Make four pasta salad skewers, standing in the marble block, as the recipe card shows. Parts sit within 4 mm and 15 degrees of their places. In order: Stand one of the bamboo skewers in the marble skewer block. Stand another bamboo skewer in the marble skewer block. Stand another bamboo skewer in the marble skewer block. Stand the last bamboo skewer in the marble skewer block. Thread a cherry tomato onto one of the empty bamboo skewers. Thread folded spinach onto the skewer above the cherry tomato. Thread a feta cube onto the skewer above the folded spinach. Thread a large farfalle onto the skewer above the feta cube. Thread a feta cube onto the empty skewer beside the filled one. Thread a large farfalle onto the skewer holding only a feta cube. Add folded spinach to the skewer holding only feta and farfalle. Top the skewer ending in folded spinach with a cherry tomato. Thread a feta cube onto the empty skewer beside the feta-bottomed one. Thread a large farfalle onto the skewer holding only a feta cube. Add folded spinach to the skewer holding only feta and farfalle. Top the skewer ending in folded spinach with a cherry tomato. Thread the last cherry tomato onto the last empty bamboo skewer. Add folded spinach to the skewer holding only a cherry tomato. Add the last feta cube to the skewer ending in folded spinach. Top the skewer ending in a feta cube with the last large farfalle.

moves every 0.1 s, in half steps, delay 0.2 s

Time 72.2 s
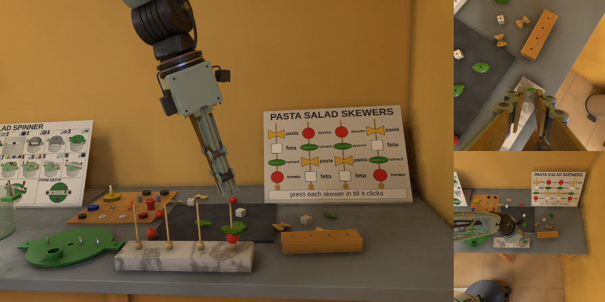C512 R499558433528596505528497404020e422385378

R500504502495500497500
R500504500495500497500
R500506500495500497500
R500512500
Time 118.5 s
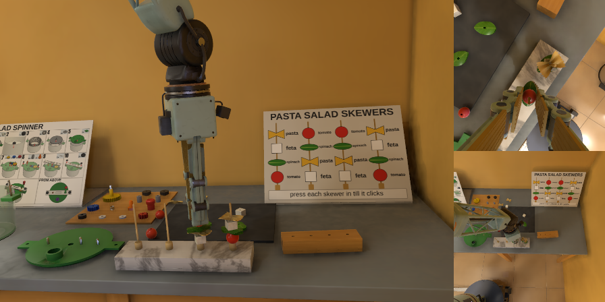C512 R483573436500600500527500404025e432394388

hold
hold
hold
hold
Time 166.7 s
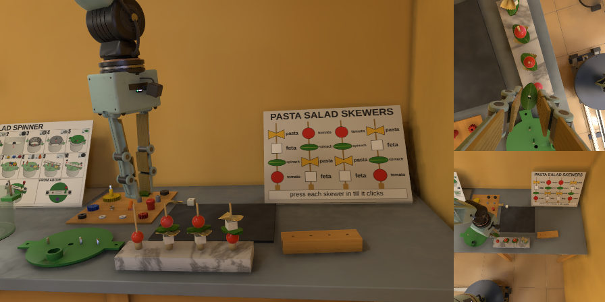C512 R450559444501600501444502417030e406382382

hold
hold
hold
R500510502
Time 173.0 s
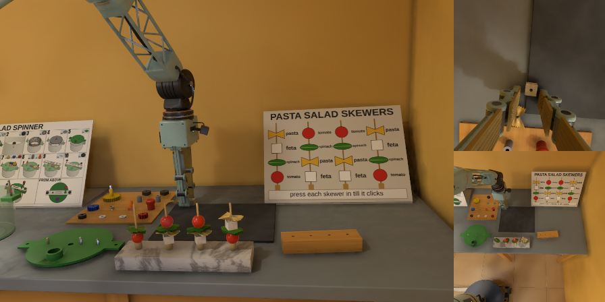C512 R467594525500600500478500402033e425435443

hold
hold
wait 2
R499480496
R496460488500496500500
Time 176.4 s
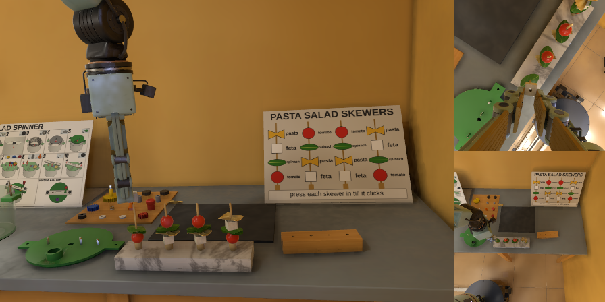C512 R445561441500600500527500404020e405381382

R500550500
R500552500
R500542500
R500530500502500498500
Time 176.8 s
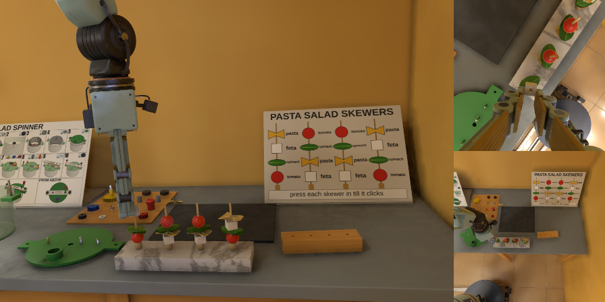C512 R445571441499600499527499404020e410386390

R500518500
R500510500
R500504500500500500515
R500502500500500500509
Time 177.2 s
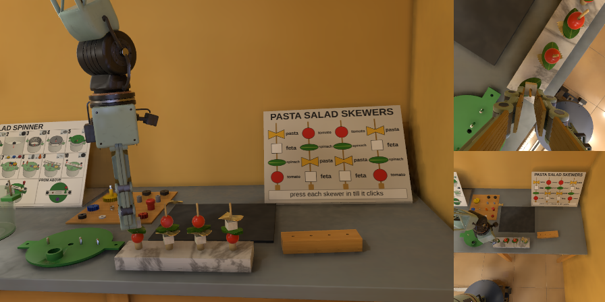C512 R445575441500600500527500404020e412388393

hold
hold
hold
hold
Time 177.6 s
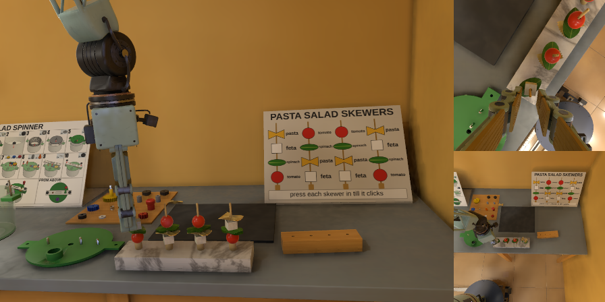C512 R445576441500600500527500404029e412388393

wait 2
R500480500
R500456500500502500500
R500426502500504500500
R501412508500508500516
R505414534498512502500
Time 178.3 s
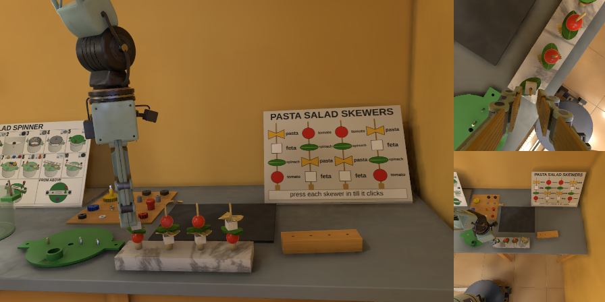C512 R445570440501600500526500404029e408384387

R509434563498514502500
R513478591498514502500
R513510603500514500500
R514532609500512500500
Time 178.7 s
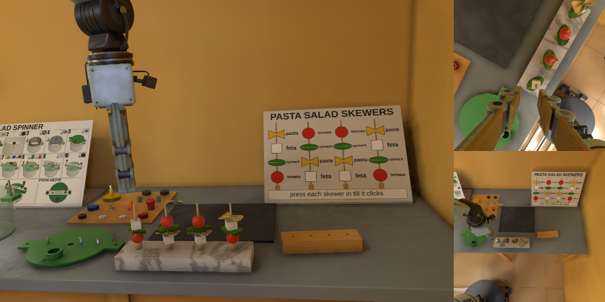C512 R447554450500600500518500402045e404382385

R514540609500512500500
R515542607502514500500
R513544605504514499500
R513544605506514499500
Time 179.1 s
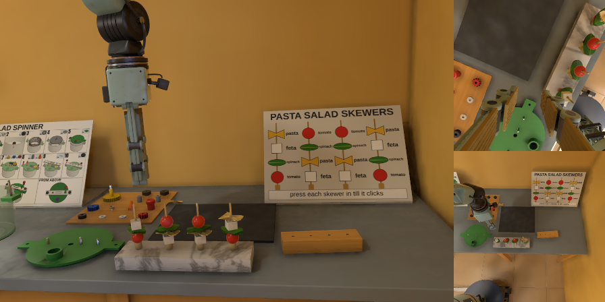C512 R449560471500600498509498400045e409393403

R513544605506512499500
R515544607506512499500
R515546607506514497500
R513546605506514497500
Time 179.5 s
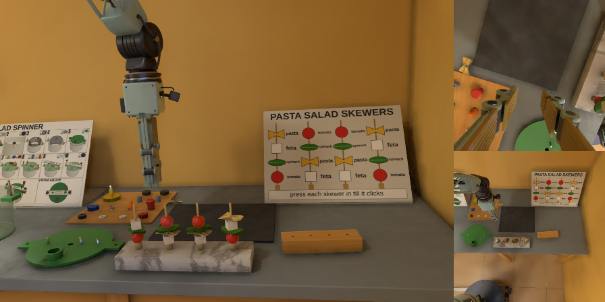C512 R452568493499600498499498400045e414405419

R513544605506514497500
R512542601504512499500
R513540591504512499500
R511534577506510499500
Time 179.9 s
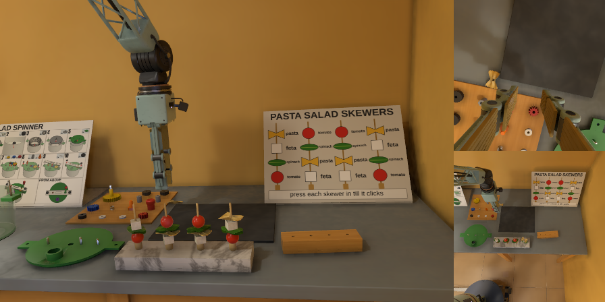C512 R455577514500600498489498401045e417420434

R507526562506506497500
R504518544506504497500
R502514530
R502508512
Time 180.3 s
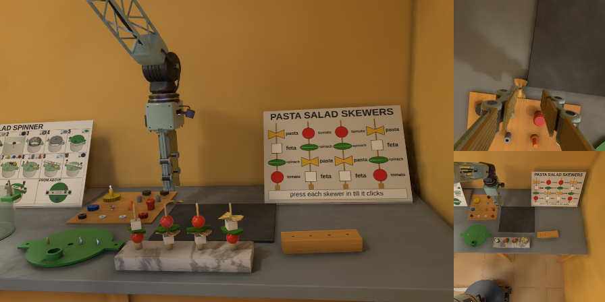C512 R457582528499600498484498401045e418429442

hold
hold
hold
hold
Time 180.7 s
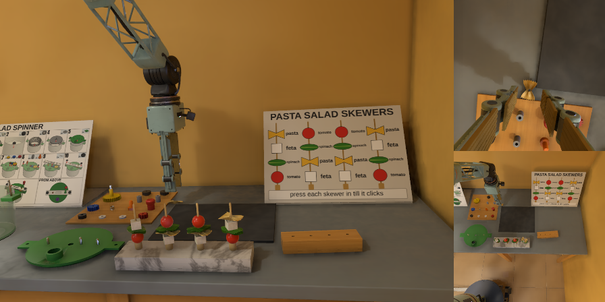C512 R457584531500600499483499402045e418431444

R503506506494500501494
R505514509486500504500
R508524511477500505500
R507526509472500504500
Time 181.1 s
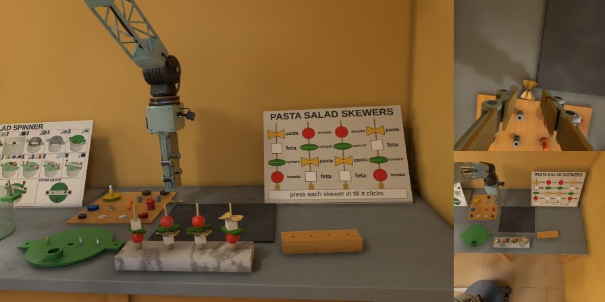C512 R458584532500600499483499402045e418432444

R507526507472500504500
R505528503474500504500
R504528499482500503500
R499530496490500501500
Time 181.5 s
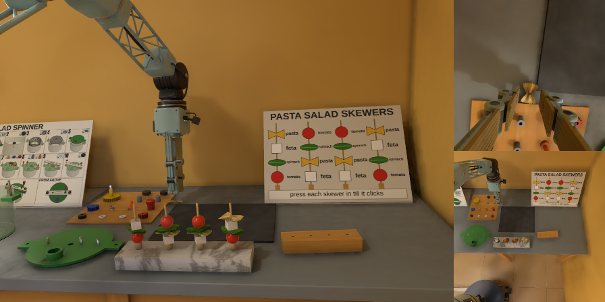C512 R459589534496598480483479404039e422453456

R499522494
R499516496498500500500
hold
hold
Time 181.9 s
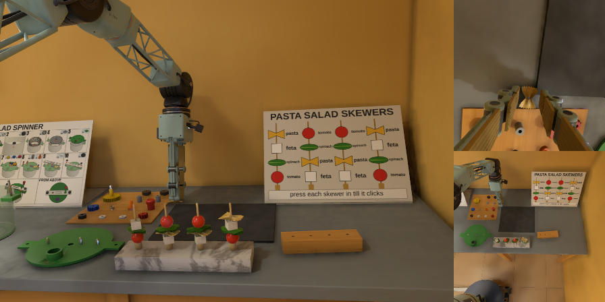C512 R459594533495596473483473405039e423459459

R498500500500500500461
hold
hold
hold
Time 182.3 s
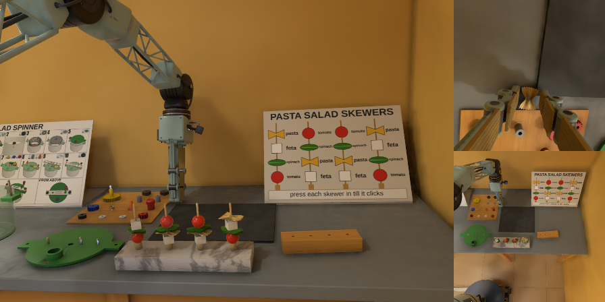C512 R459595533495596473483472405032e422459459

hold
hold
R499478496502500498500
R500456486504502497500
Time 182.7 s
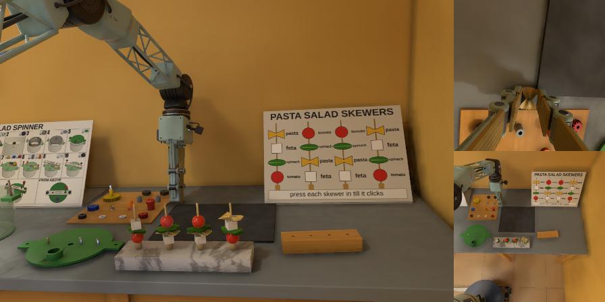C512 R459595533495596473483472405029e422459459

R495440454506506497500
R493444422506508499500
R489448398506510501500
R491450392504512501500
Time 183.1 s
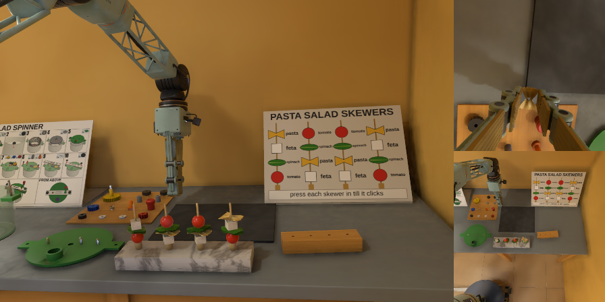C512 R458585524496597477480476405029e421443451

R490456388502514502500
R488458389502514500500
R490458386504514499500
R490458388504514499500
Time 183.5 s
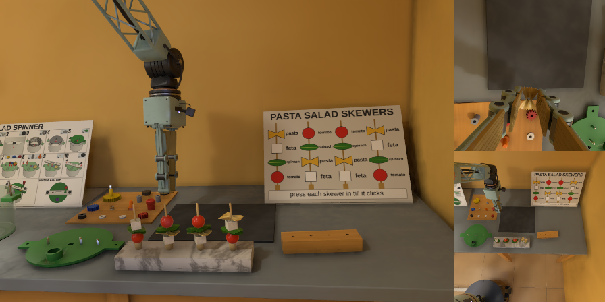C512 R456576502495598483471482406029e419420433

R490458388504514499500
R488458389506514497500
R488458389506514497500
R490458388506516497500
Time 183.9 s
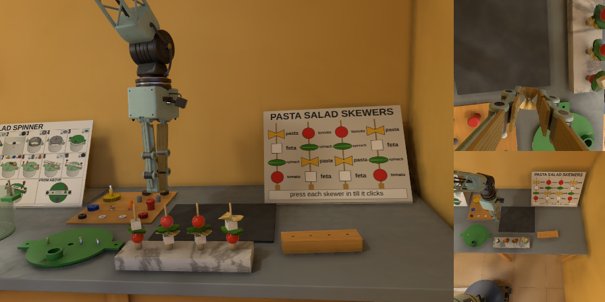C512 R454568479496599490461490408029e415401413

R490464390506516497500
R491470392505516495500
R490478404504514497500
R492486418502512498500
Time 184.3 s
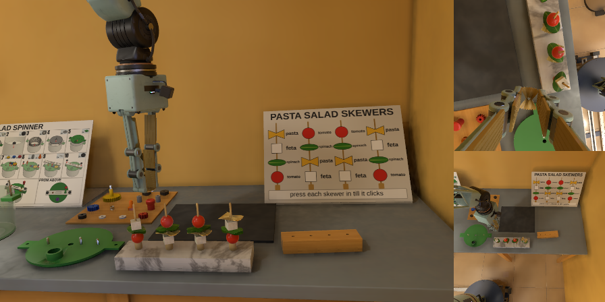C512 R452561459498600497452497412029e411390397

R496494442498510500500
R496498460498506500500
R499500480
R501502490498502500500
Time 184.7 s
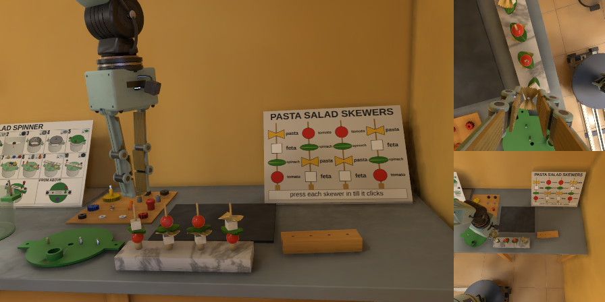C512 R450558442500600501445501417029e407381382

hold
hold
R500500500
hold
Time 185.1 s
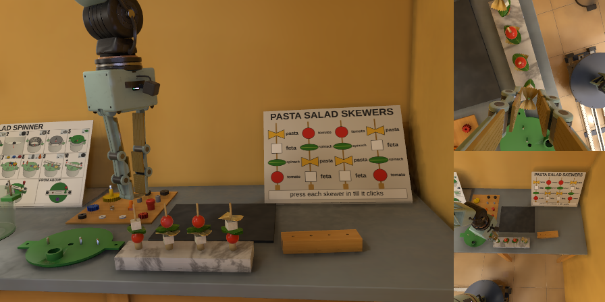C512 R450558441500600500444500417029e407381381

hold
R500510498
R500520498
R500526500
R500528500
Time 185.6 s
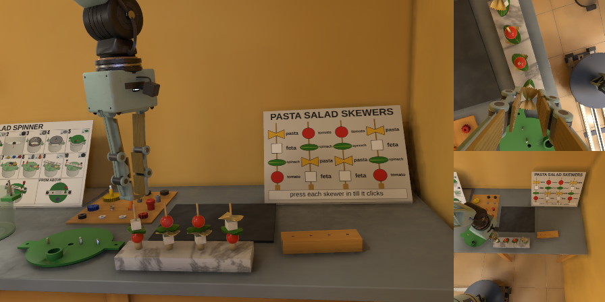C512 R450560441500600500444500417029e408382383

R500534500
R500540500
R500534500
R500522500
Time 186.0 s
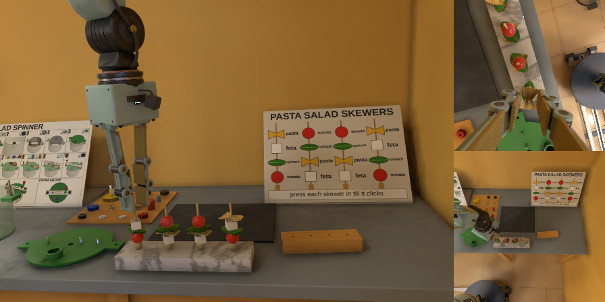C512 R450566441500600500444500417029e410384386

R500512498
R500508500500500498515
R500502500500500500510
hold
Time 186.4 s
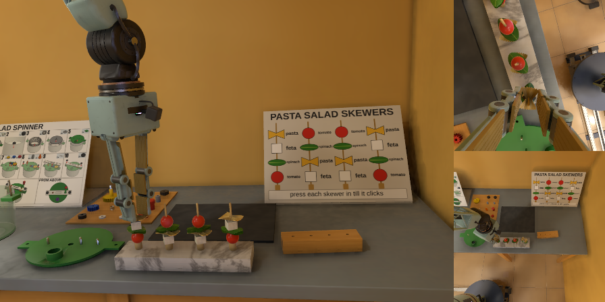C512 R450571441500600500444500417029e413386389

R500502500500500500500
R500502500
R500500500
hold
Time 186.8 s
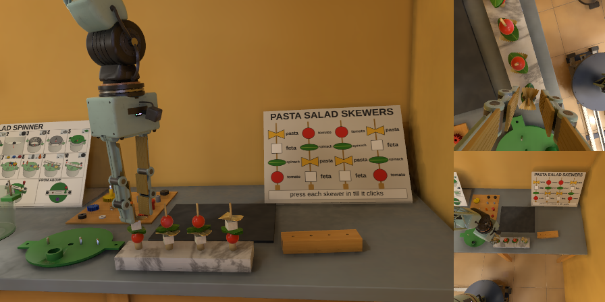C512 R450571441500600500444500417039e413387390

hold
hold
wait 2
R500482500
R500460500
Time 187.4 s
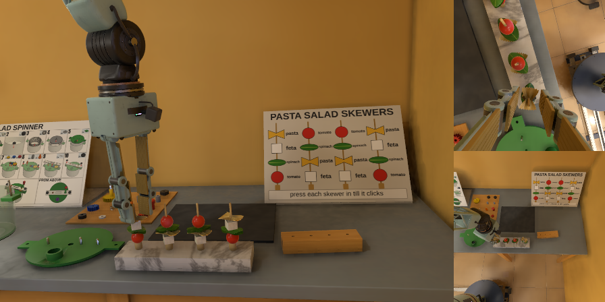C512 R450571441500600500444500417040e413387389

R500436500
R500424500500500500540
R500426500498500500540
R500434500498500500540
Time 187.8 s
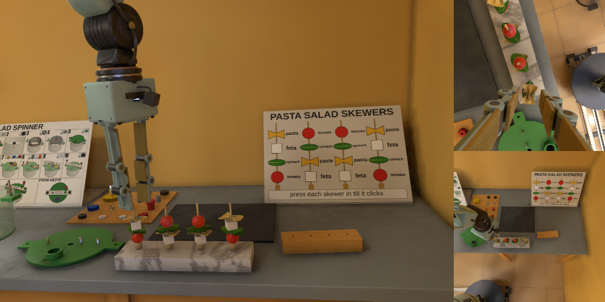C512 R450559441500600500444501417040e407381382

R500452502498500502540
R500464500500500502540
R502478502
R500486500
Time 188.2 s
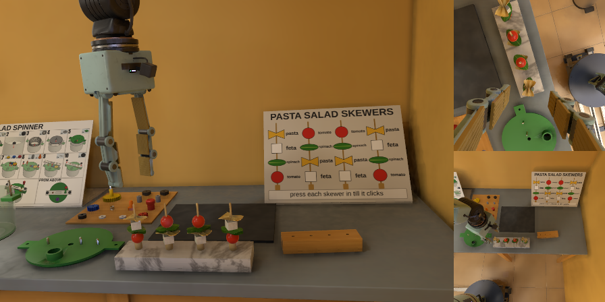C512 R450548441500600500444501417088e402378375

R500494500498500500500
hold
hold
R500502500
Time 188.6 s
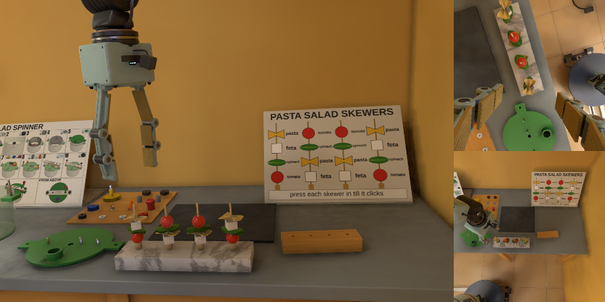C512 R450546441500600500444500417100e401377374

hold
hold
hold
hold
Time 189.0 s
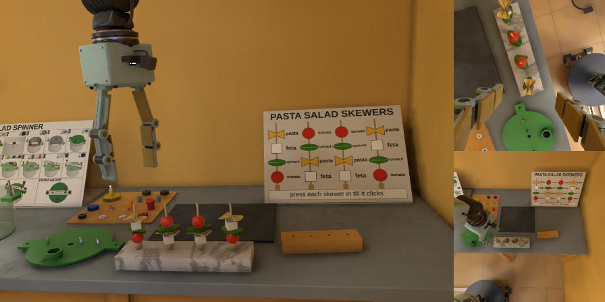C512 R450546441500600500444500417100e402377374

hold
hold
hold
hold
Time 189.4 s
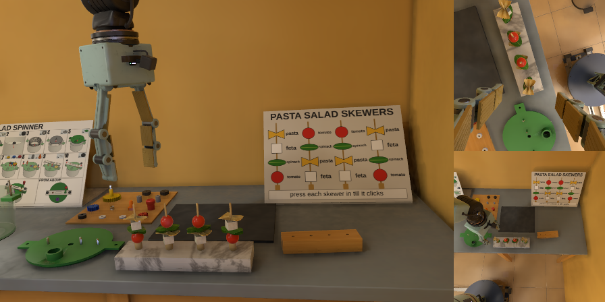C512 R450546441500600500444500417100e402377374

done
